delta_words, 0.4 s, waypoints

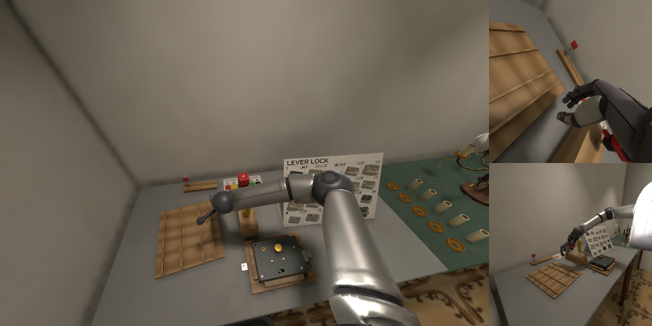R -113 600 363, 0 100 -1, -42 1 91, 17, tips 12 25 105, 20 54 105, 5 54 105, -8 34 56. Base. Camera 1512, 0 68 73, 100 0 0

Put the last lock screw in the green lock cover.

R left 1 down 1 away 1 open 1t500500500i500500500m500500500r500500499 B581534498
